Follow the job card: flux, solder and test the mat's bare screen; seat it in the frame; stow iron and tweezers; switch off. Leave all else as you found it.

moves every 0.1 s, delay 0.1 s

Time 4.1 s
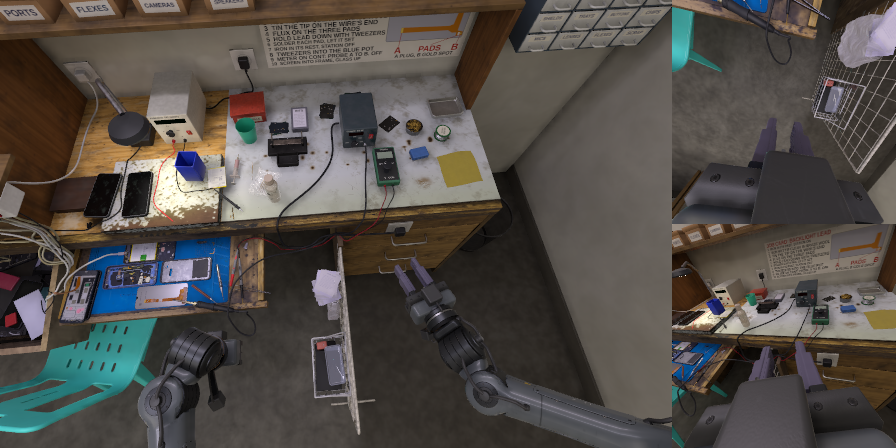C566 R535686309461528588591500541033e620626223 L432709257500600500599500511022e446647172 E494566

B539552507
B540554508
B541556508
B542556508
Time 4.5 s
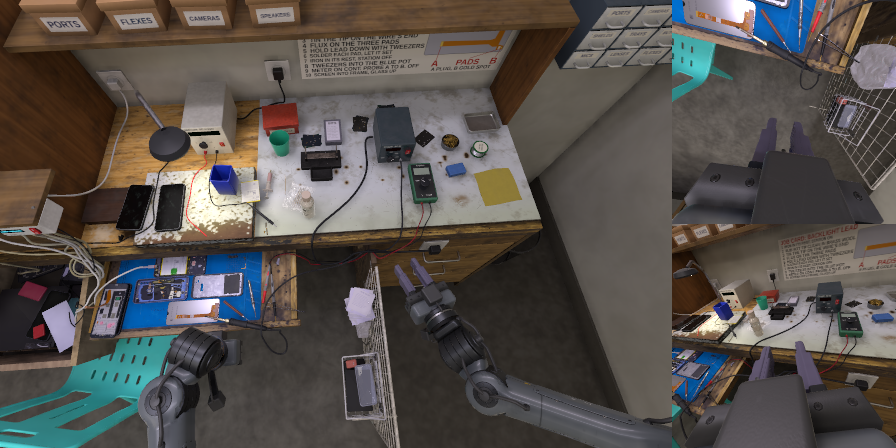C567 R532689312462527588592500539033e616629225 L429712263500600500600500509022e441650177 E494566

B542555508
B541554508
B539553508
B537551508
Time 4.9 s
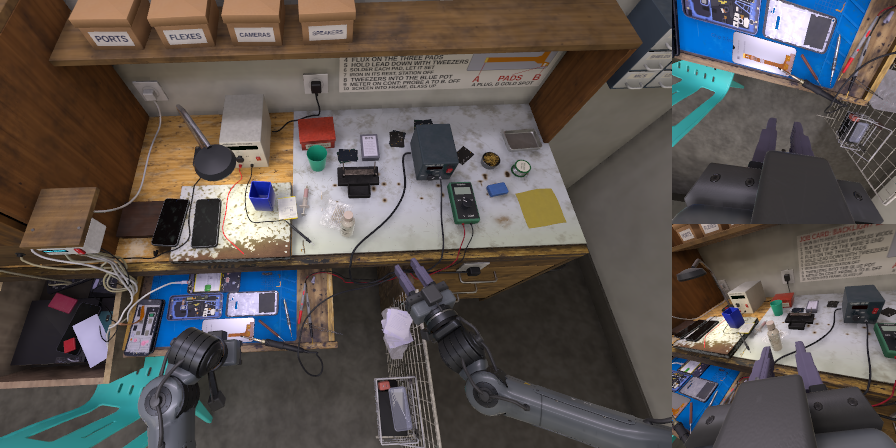C566 R534687311461527588591500541033e619628225 L431710260500600500599500511022e445648174 E494566

B536548507
B533544506
B530540506
B527536505
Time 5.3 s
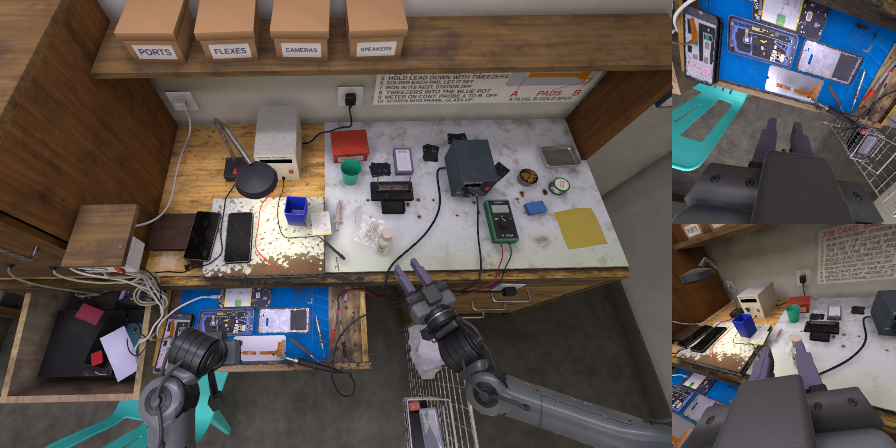C566 R537687314462527588592500540033e621627227 L433710264500600500599500510022e447648178 E494566

B523531504
B519525504
B515519503
B510514502
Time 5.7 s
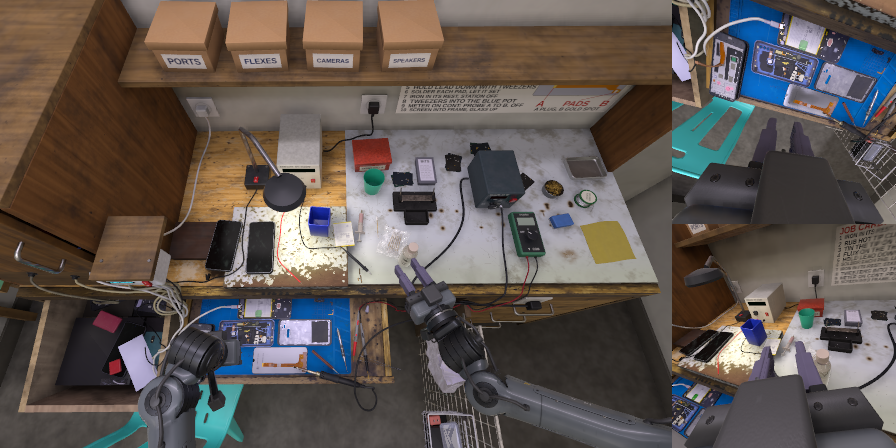C566 R536689304461527588591500540033e621629218 L433711253500600500599500511022e447649168 E494566

B506508501
hold
hold
hold
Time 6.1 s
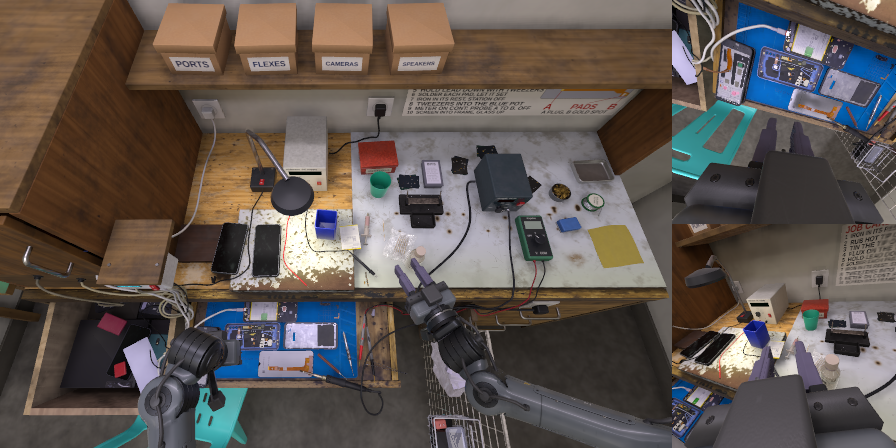C566 R540685313461527588592500540033e624625227 L437708262500600500599500511022e451645176 E494566

hold
hold
hold
hold
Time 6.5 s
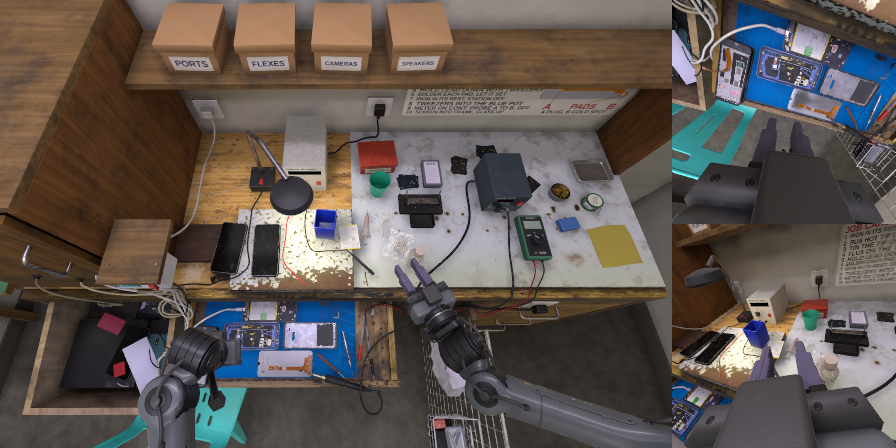C566 R540685313461527588591500540033e624625227 L437707262500600500599500511022e450645176 E494566

R497504498499499499500
R489515491496496497500
R477530481491492494500
R465545468487487490500
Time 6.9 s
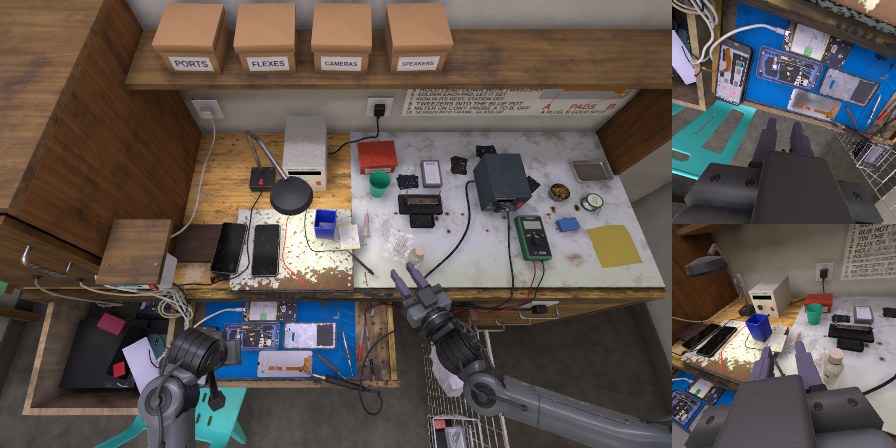C566 R534692309457535583589499546033e623626227 L437708262500600500599500511022e450645176 E494566

R458557454484482486500
R455562441482478483500
R457561431481474482500
R464556424482472482500
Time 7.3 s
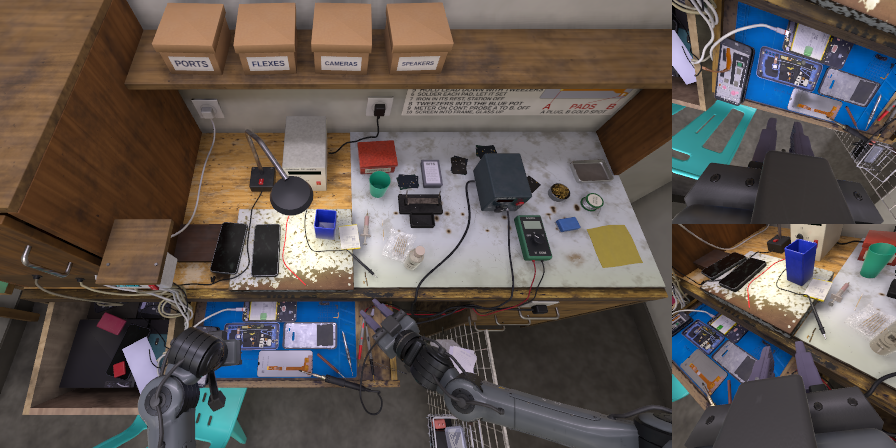C566 R515718284447565554568495573033e615632229 L437707262500600500599500511022e450645176 E494566

R473548425485471482500
R482538431488473484500
R490527444490477487500
R496517459493483491500
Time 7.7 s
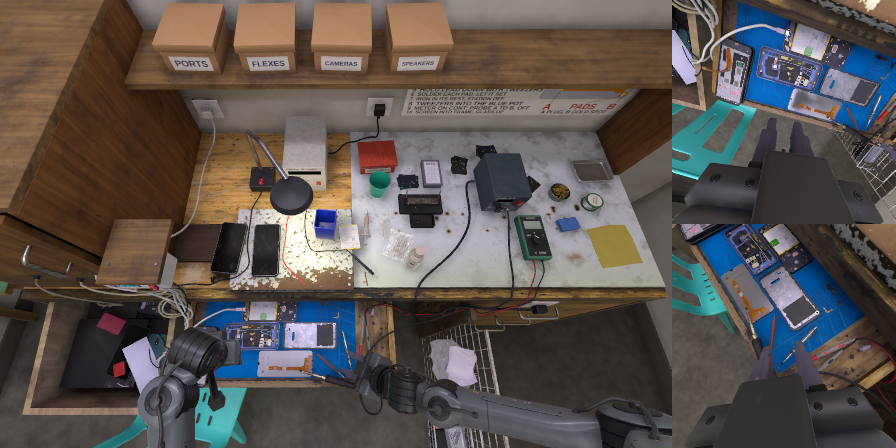C566 R507735254451585519533498594033e608637232 L437707262500600500599500511022e450645176 E494566

R499509477496490495500
R500504492
hold
R500500501500500500500
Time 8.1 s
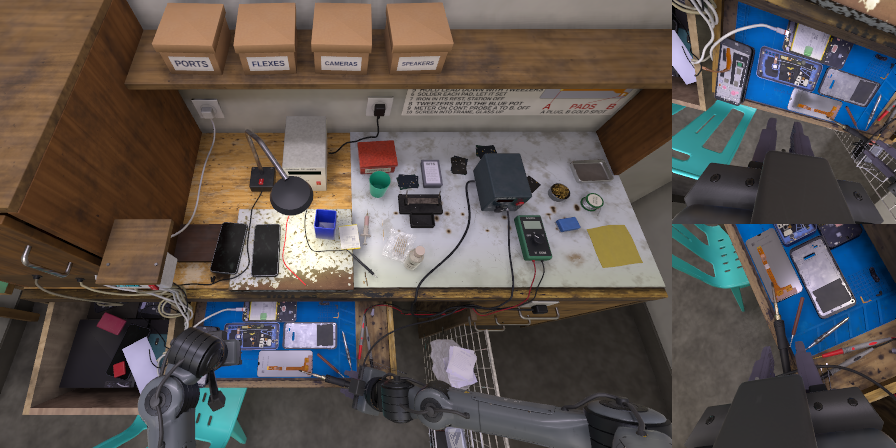C566 R506738248453588512524500597033e606638232 L437707262500600500599500511022e450645176 E494566

hold
R499501500
R496507500
R492514500
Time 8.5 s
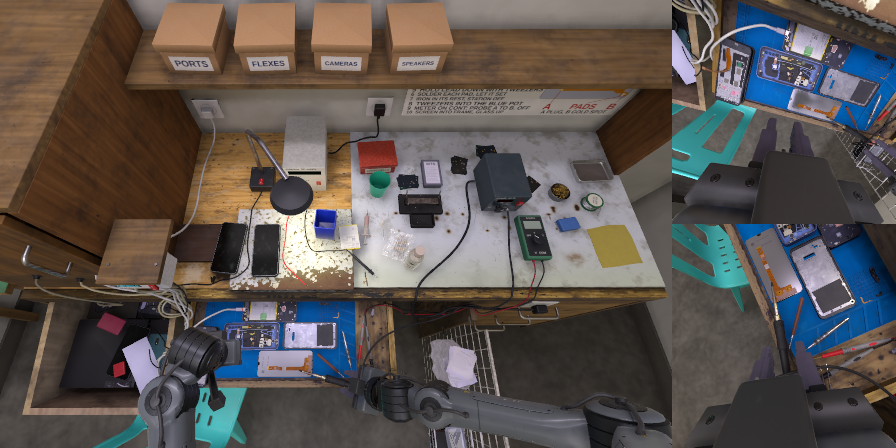C566 R506739248453588512524500597033e605639232 L437708262500600500599500511022e450645176 E494566

R487520500
R486524500
R488521500
R492515501
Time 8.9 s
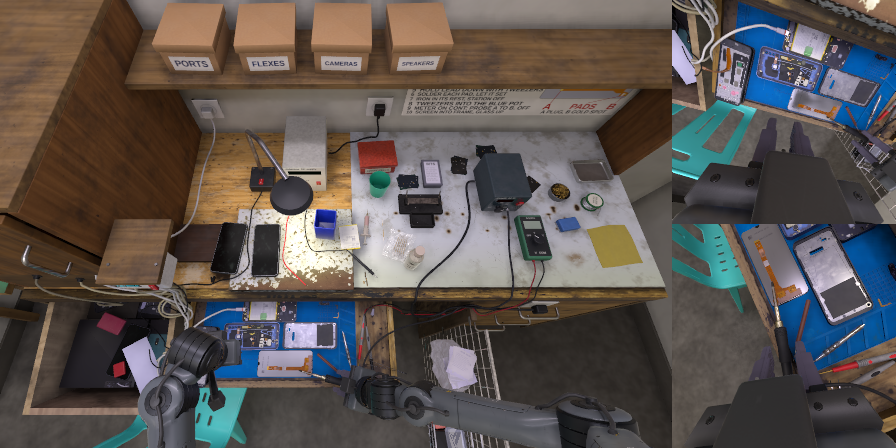C566 R500749248453588512524500597033e596643232 L437707262500600500599500511022e450645176 E494566

R495511501
R496508502
R497504501
R499502500
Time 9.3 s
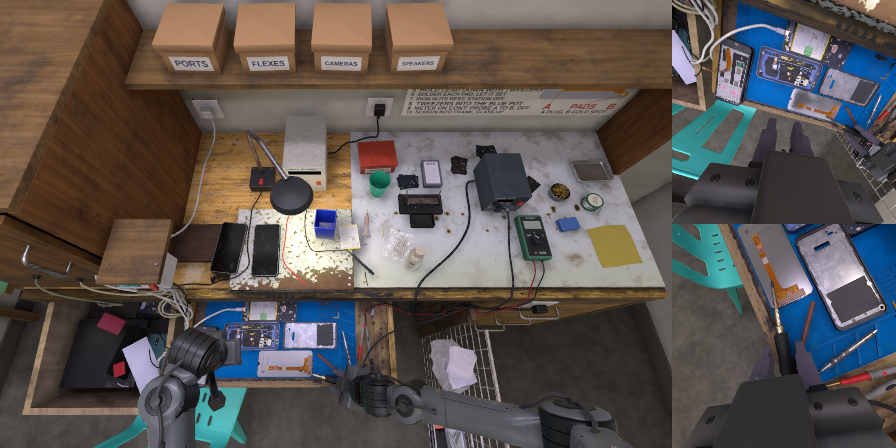C566 R498752248453588512524500597033e592645232 L437707262500600500599500511022e450645176 E494566

hold
R500500500500500500468
hold
hold
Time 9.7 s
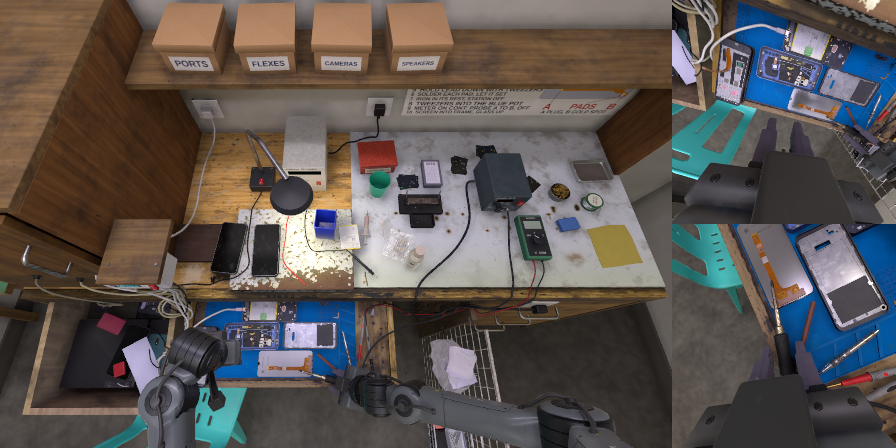C566 R498753248453588512524500597033e591645232 L437707262500600500599500511022e450645176 E494566

hold
hold
hold
hold
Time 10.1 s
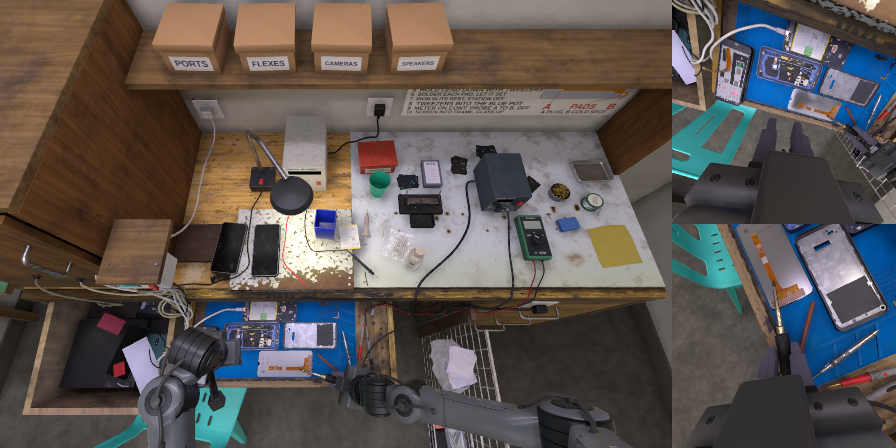C566 R498753248453588512524500597020e591645232 L437707262500600500599500511022e450645176 E494566

hold
R500490500
R502478500
R508470503500499499500
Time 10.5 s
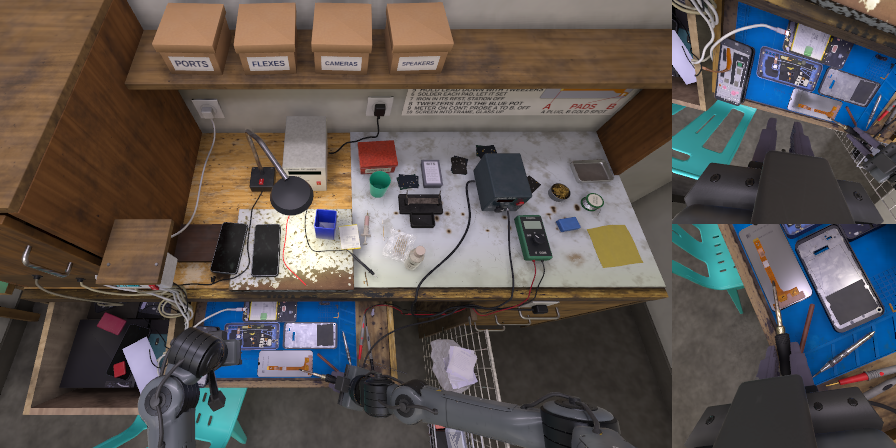C566 R498748248453588512524500597020e595644232 L437707262500600500599500511022e450645176 E494566

R515464507500498499500
R529463514499497498500
R541465518499496497500
R547467521500495497500
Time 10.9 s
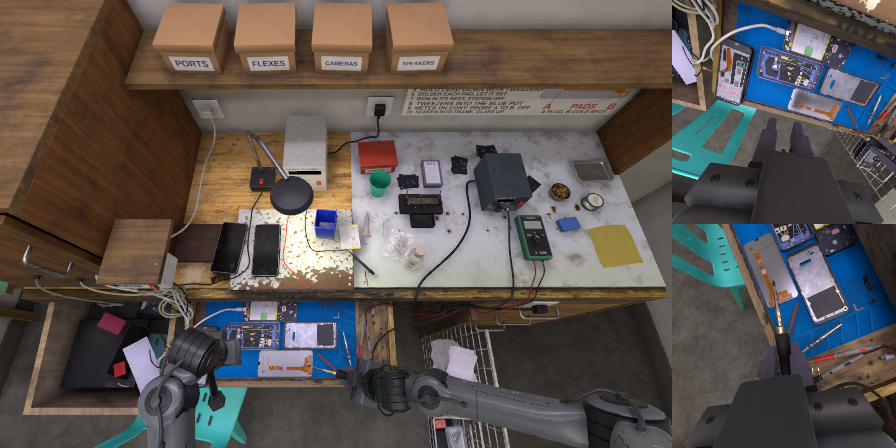C566 R510732254456589509520500598020e610635235 L437707262500600500599500511022e450645176 E494566

R549467522499495497500
R549468522499496497500
R549468523499496497500e533461512
R549468522499495497500e530459511
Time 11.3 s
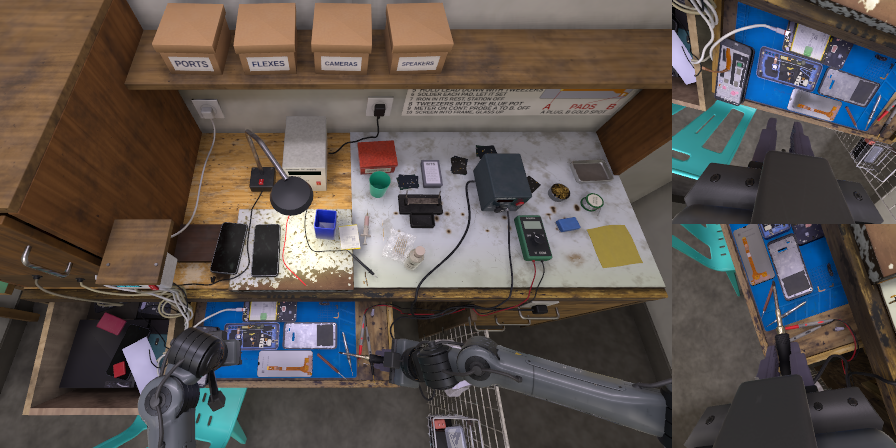C566 R532717264459591506513500599020e626619240 L437708262500600500599500511022e450645176 E494566

R548469522499495497500e526460507
R545470520500495497500e523462504
R541473518500496497500
R531480514499497498500
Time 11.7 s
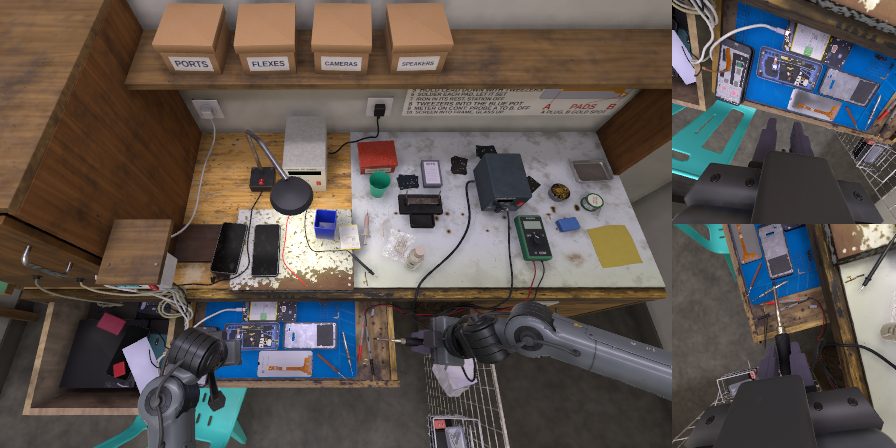C566 R552704273463593503506499600020e637601242 L437707262500600500599500511022e450646176 E494566

R519488508499498499500
R508495504
hold
hold
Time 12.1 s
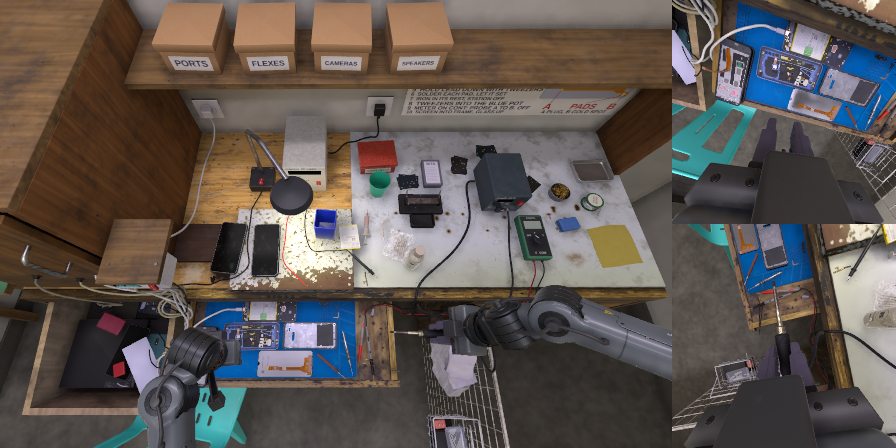C566 R557700275464593501504500600020e639597242 L437707262500600500599500511022e450645176 E494566

hold
R500500500 B501496501
B504488503
R502499501500500499500 B507478505
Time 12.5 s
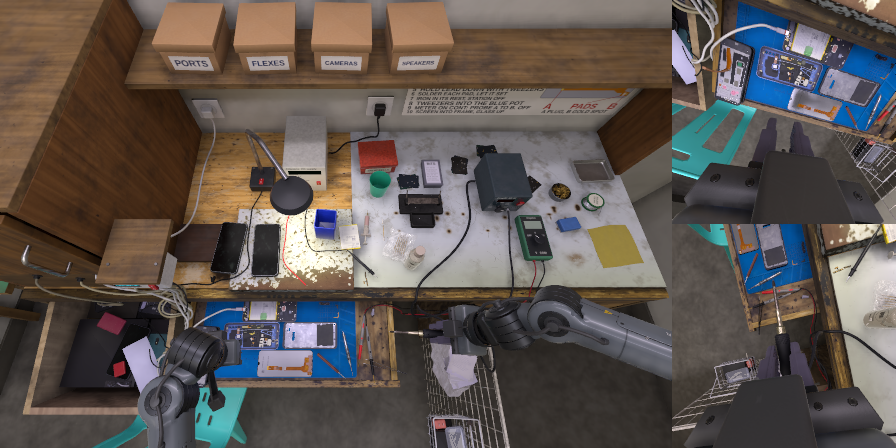C566 R562705269464593501505500600020e644602236 L441712256500600500599500511022e455650171 E494566

B510468507
B514459510
B516452512
B518447513
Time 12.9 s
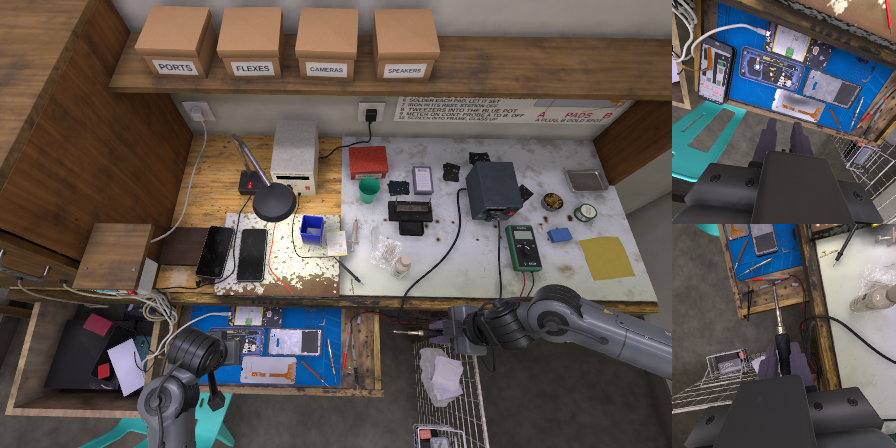C566 R565704270464593501503500600020e647601238 L444711256500600500599500512022e460649170 E494566

B520442514
B521439515
B521438515
B521438515
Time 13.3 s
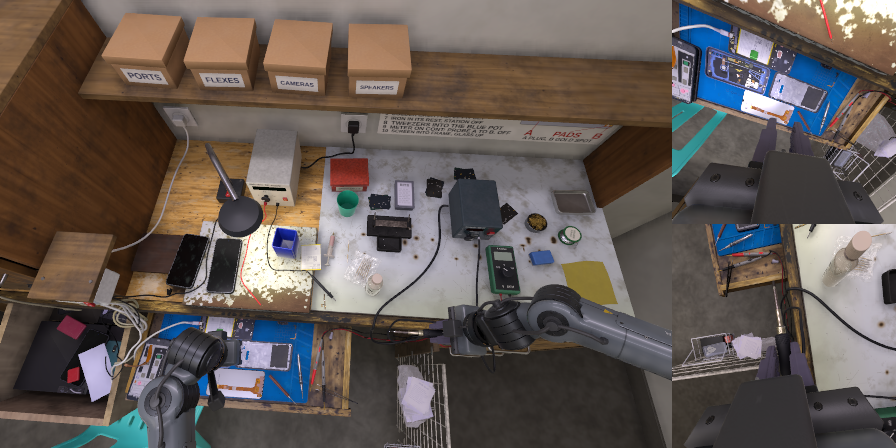C566 R567704272465593501505500600020e648601239 L446711260500600500599500511022e460649174 E494566

B520440514
B519444513
B517449512
B515455511
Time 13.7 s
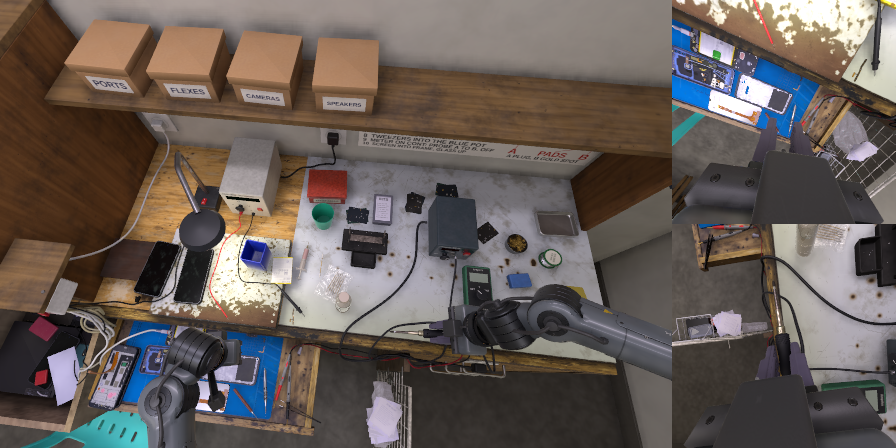C566 R569702271465593501504500600020e650599238 L448709258500600500599500511022e462647172 E494566

B512462509
B510471507
B507481505
B503491503
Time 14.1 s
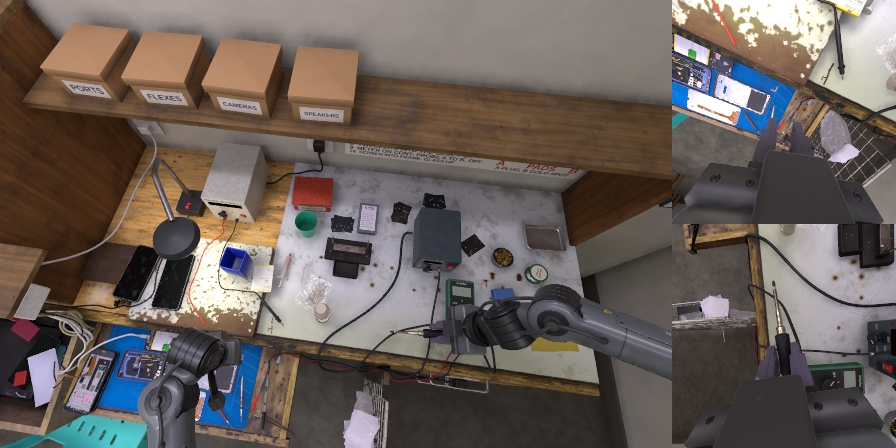C566 R560701269465593502506500600020e640598234 L439708258500600500600500509022e451646172 E494566

hold
hold
hold
hold
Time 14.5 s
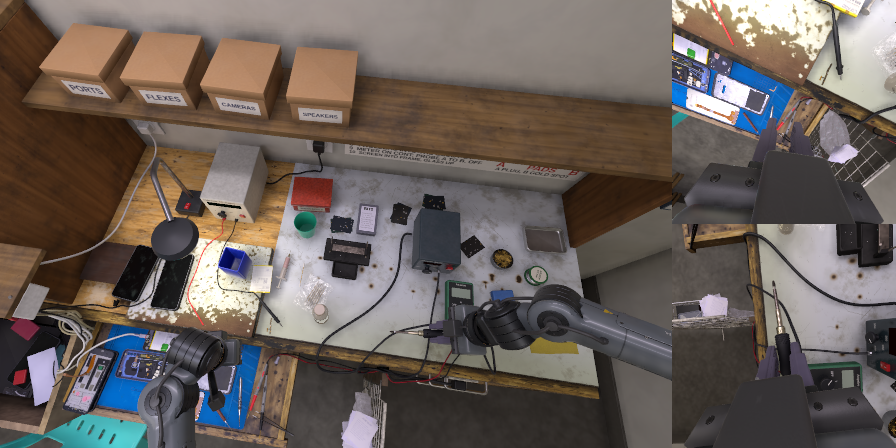C566 R558701267464593502507500600020e639598233 L437708257500600500600500509022e449646171 E494566

hold
hold
R495503510
R489507521500501501500
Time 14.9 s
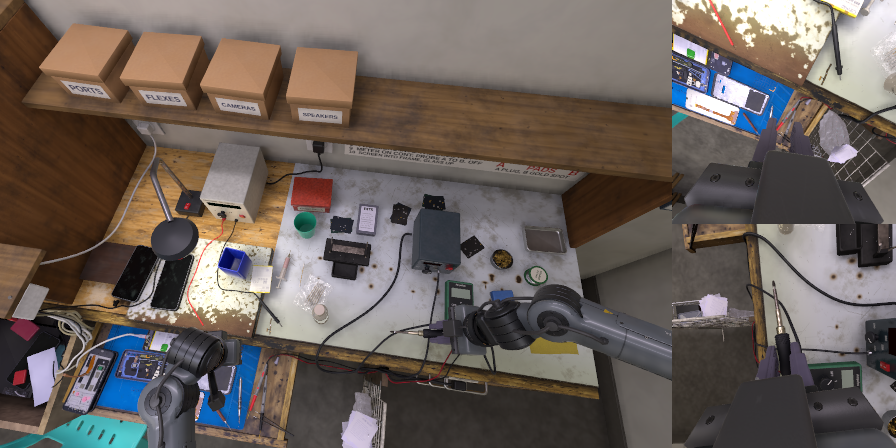C566 R558702269464593502507500600020e638600234 L437708257500600500600500509022e449646171 E494566

R481511536
R475515547501502501500
R468516553502503502500
R463514553505502502500
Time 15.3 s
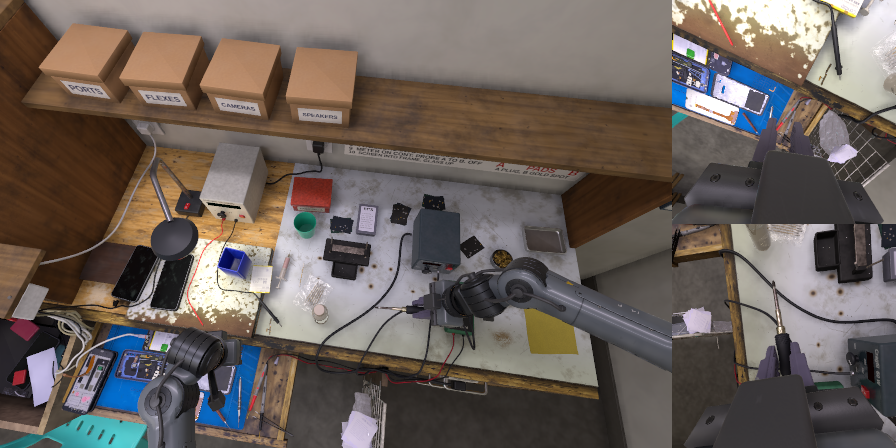C566 R547708288462592504510499600020e627612244 L437708257500600500600500509022e449646171 E494566

R458511551511502501500
R454508549517503500500
R451505546519503499500e468520514
R451504545520503499500e465519514
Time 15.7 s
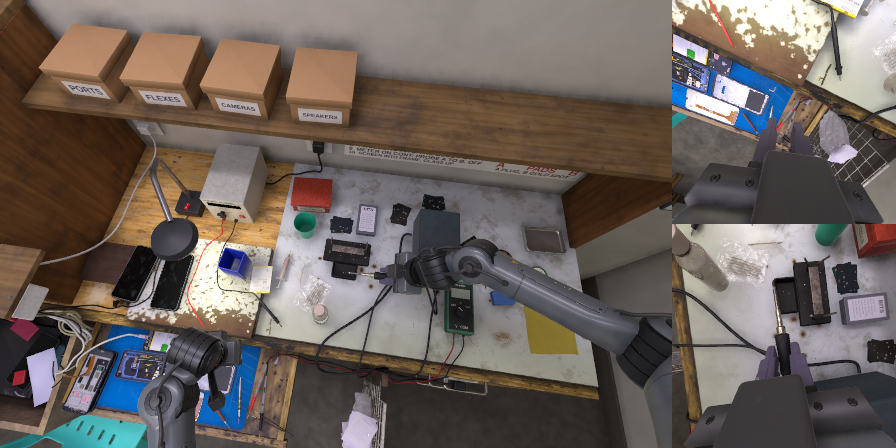C566 R527712310462589525512479597020e612623252 L437708257500600500600500509022e449646171 E494566

R454504545519503500500e464518512
R460506541517502500500
R476509531511501500500
R492510520
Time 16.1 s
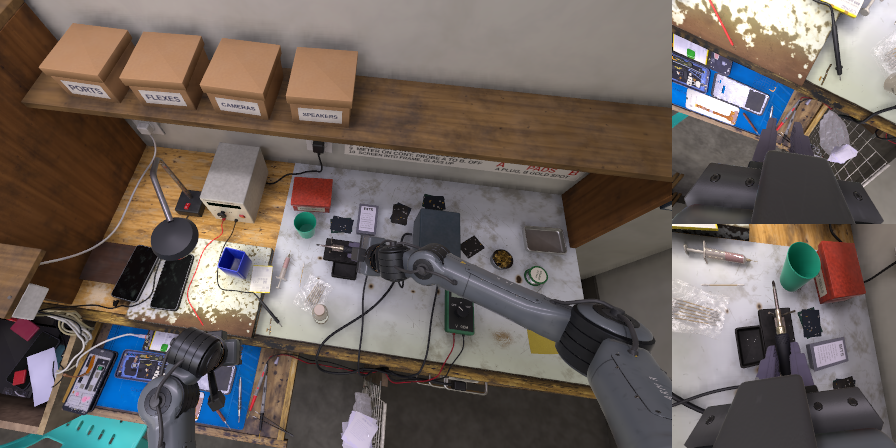C566 R510715328463581545515457589020e596629258 L437708257500600500600500509022e449646171 E494566

R501507510
R501502503
hold
hold
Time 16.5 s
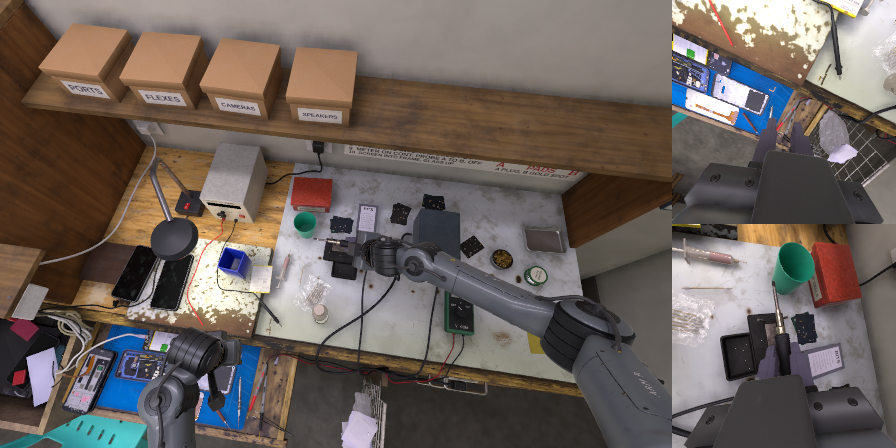C566 R510717330463581546515457589020e594630259 L437708257500600500600500509022e449646171 E494566

hold
R500507500501500500500
R499514501501499500500
R496516501
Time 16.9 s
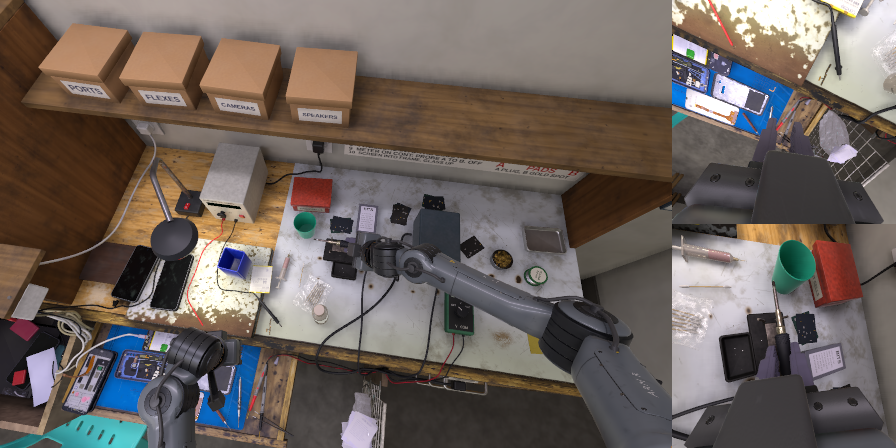C566 R510720330463581546515456589020e593630258 L437708257500600500600500509022e449646171 E494566

R493512502501499500500
R493509501
R494506500500500500510
R496503500499500501505
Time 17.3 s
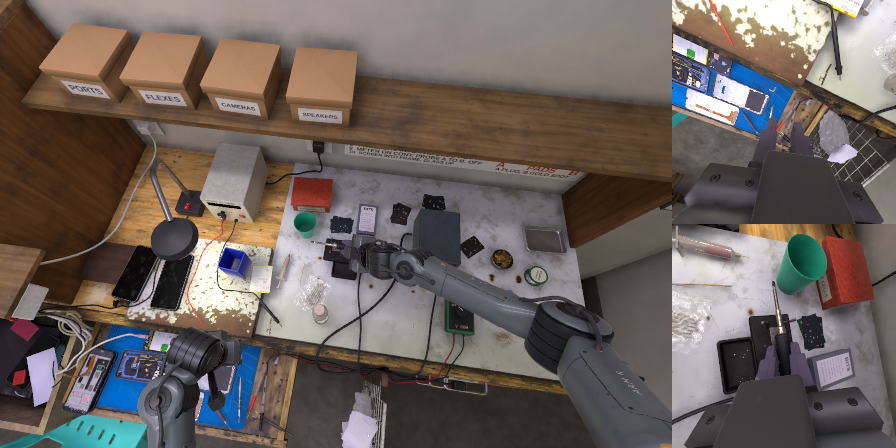C566 R507724331463580546514455588020e588632259 L437708257500600500600500509022e449646171 E494566

hold
R500501500500500500500
hold
hold
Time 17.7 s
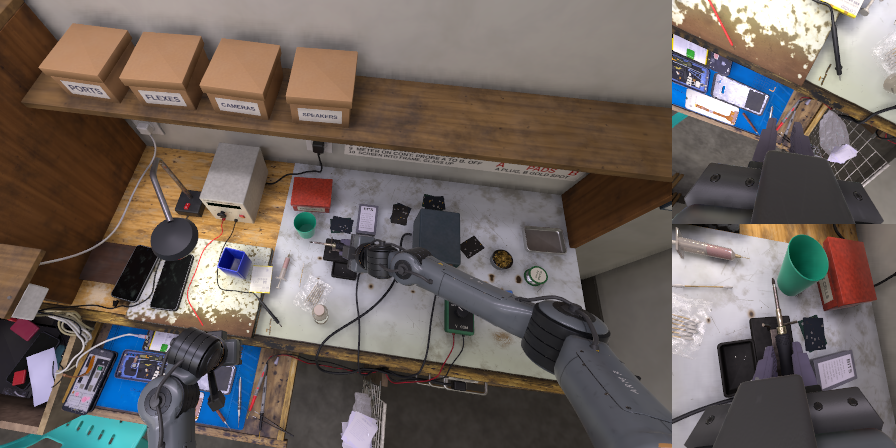C566 R507724331462581546514456589025e588632259 L437708257500600500600500509022e449646171 E494566

hold
hold
hold
hold
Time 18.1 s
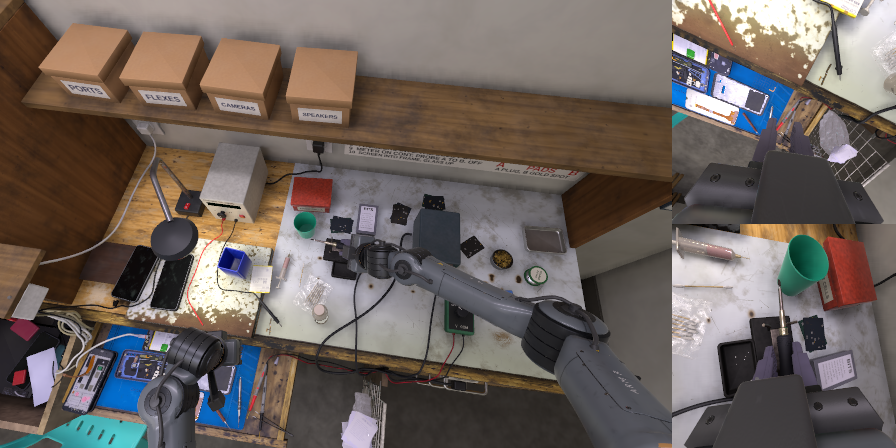C566 R507724331462581546514456589025e588632259 L437708257500600500600500509022e449646171 E494566

R503494496
R507486492500500500507
R510480489
R513476486500501500475
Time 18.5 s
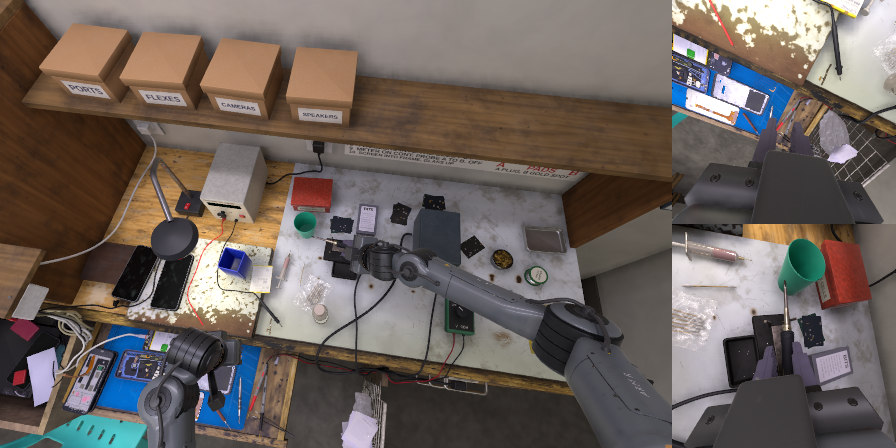C566 R510719328463581546514456589025e594631257 L437708257500600500600500509022e449646171 E494566

R520471479500504502500
R529468474499508504500e544485481
R538474473498518507500
R543482474498529511500
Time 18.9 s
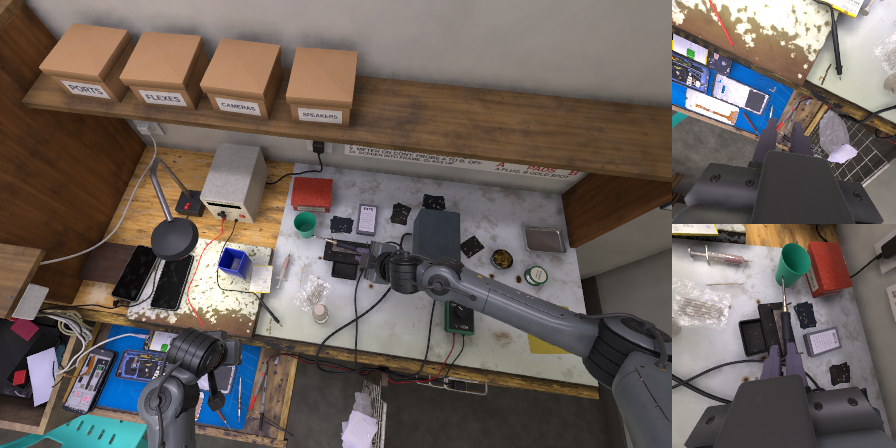C566 R522706318465579551530458586000e612625248 L437708257500600500600500509022e449646171 E494566

R545489473498533513500
R548492475498533513500
R551495481498533513500
R553499484497534513500e521487474
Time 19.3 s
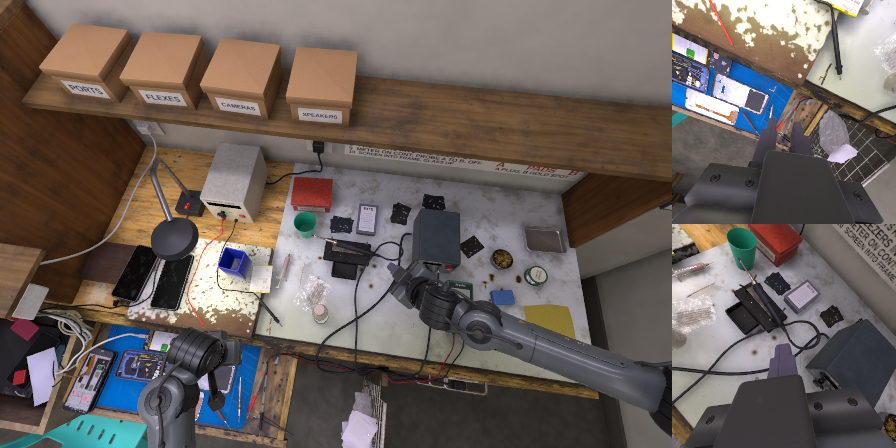C566 R543702307479575562575471560000e625621232 L437708257500600500600500509022e449646171 E494566

R554503487497534513500e517487478
R555507491498533513500e514489481
R553509494498531512500
R549510497498529511500
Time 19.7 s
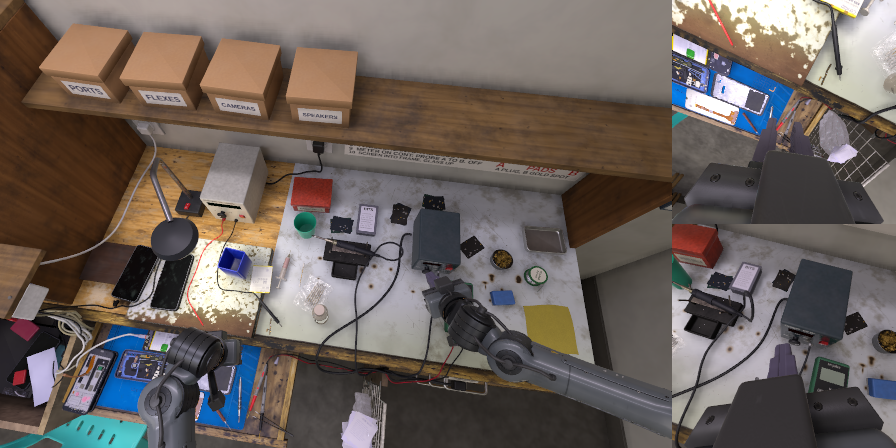C566 R567705302496575566598491516000e632616223 L437708257500600500600500509022e449647171 E494566

R537508498499522508500
R524505498499514505500
R512502500499507503500
hold
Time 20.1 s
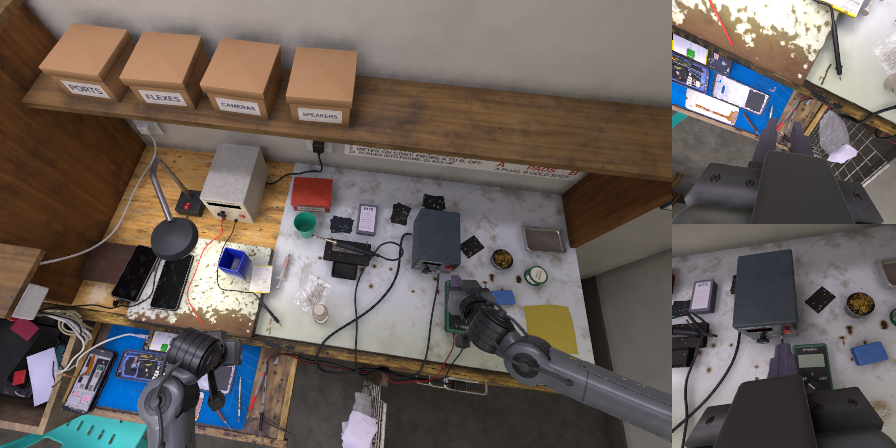C566 R578707301505577564600500492000e634613220 L437708257500600500600500509022e449646171 E494566

hold
hold
hold
hold
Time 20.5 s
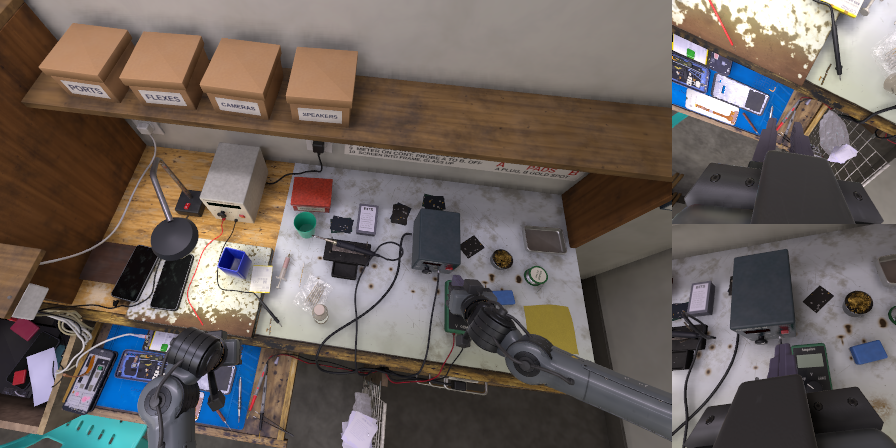C566 R578707301505577564600500492000e634613220 L437708257500600500600500509022e449646171 E494566

R500512504
R501523508
R500528511
R501528513500501499500
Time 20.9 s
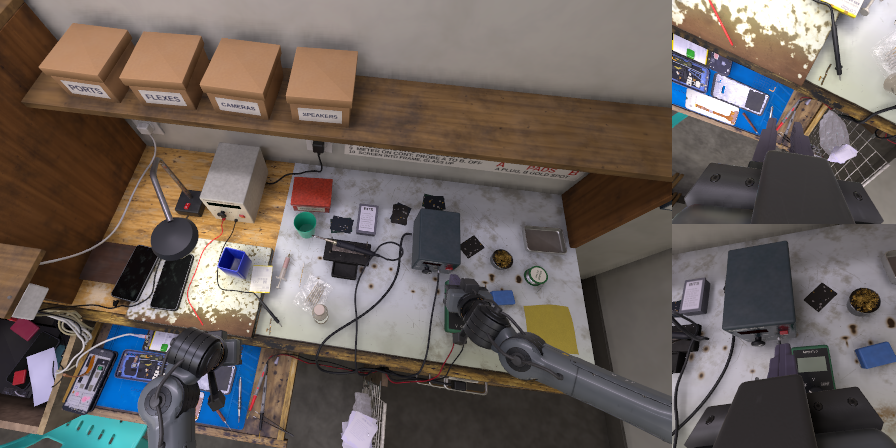C566 R579715304505577564600500492000e630619221 L437708257500600500600500509022e449646171 E494566

R502517513
R502504512500500500500
R503498511
R502498509e500498506
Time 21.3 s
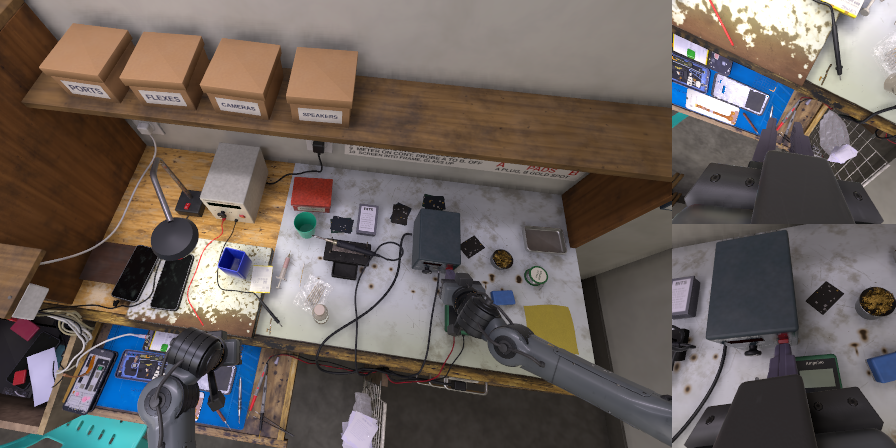C566 R580720309506577564600499492000e626622223 L437708257500600500600500509022e449646171 E494566

R501497509
hold
hold
hold
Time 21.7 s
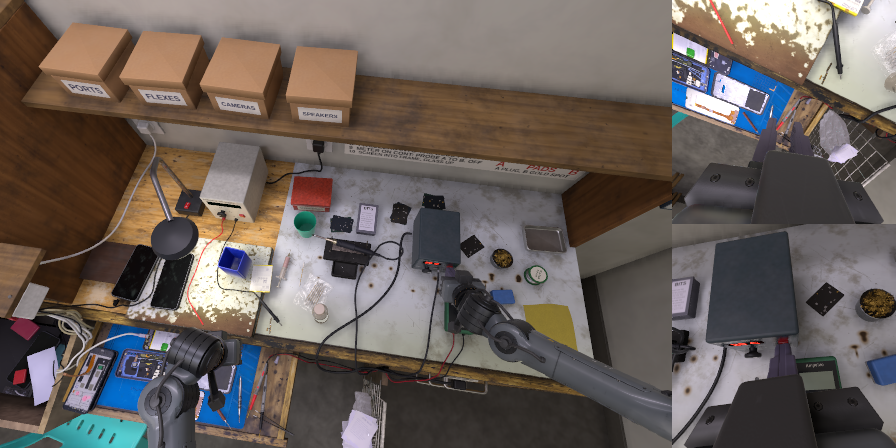C566 R579719309505577564600500492000e627622224 L437708257500600500600500509022e449646171 E494566

hold
R500499497
R497499488501499500532
R488498481500495499500
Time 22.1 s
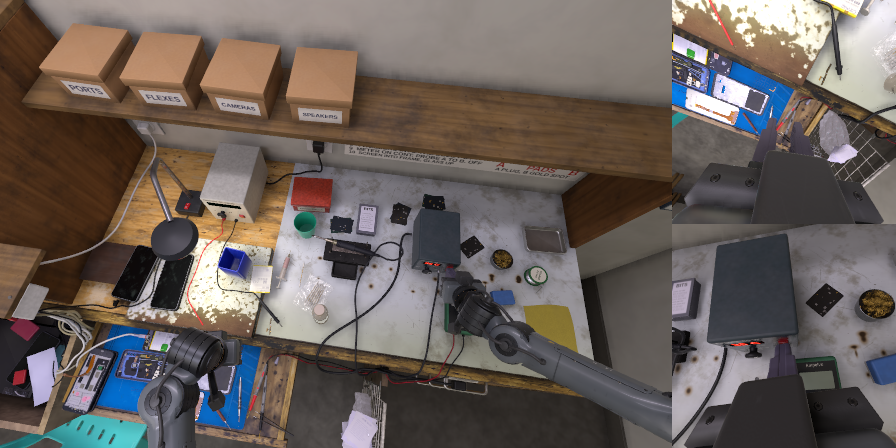C566 R579719307505577564600500492000e627622223 L437708257500600500600500509022e449646171 E494566

R477491483499490497500
R463481491499481495500
R452473499499474493500
R446472502498471492500e499495519
